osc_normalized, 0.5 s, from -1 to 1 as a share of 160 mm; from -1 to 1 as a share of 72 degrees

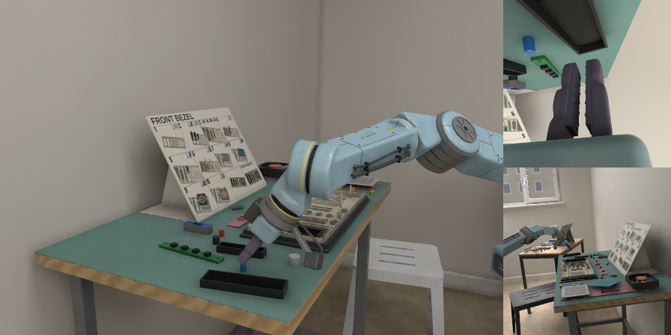R 818 245 62, 56 -18 -81, 36 93 4, 7. Base. Camera 806 896 352, 0 -98 -21, -100 0 0

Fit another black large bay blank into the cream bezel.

[0.012, -0.004, -0.081, -0.014, 0.024, 0.039, 0.77, 0.000, 0.000, 0.000]
